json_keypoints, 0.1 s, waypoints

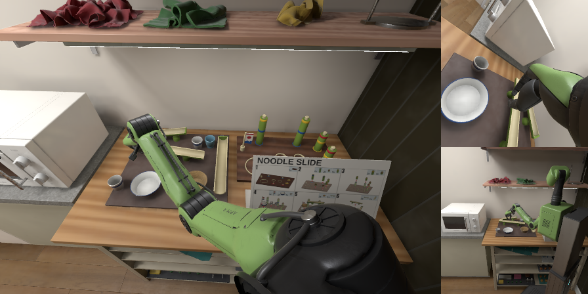R 687 -141 170, 14 -26 -96, 90 43 1, 4, tips 15 33 125, 15 61 126, 7 44 74, -10 40 66. Base. Head -40 45. Camera 113 -52 693, 54 -46 -70, -64 -77 0
{"arm": {"points": [670.0, -109.6, 285.0, 675.7, -145.9, 170.2, 697.5, -135.5, 170.5], "thumb": [15.1, 33.2, 124.7], "index": [15.4, 60.7, 125.8], "middle": [6.5, 43.9, 74.2], "ring": [-9.8, 40.2, 65.7]}, "base": [0.0, 0.0, 0.000], "head": [-0.696, 0.782]}

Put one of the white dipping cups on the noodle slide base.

{"arm": {"points": [695.6, -55.3, 245.3, 708.8, -93.7, 131.7, 729.5, -79.5, 132.0], "thumb": [15.1, 32.4, 124.6], "index": [15.2, 60.0, 125.7], "middle": [6.5, 43.9, 74.0], "ring": [-9.8, 40.2, 65.8]}, "base": [-0.1, 0.0, 0.000], "head": [-0.707, 0.776]}
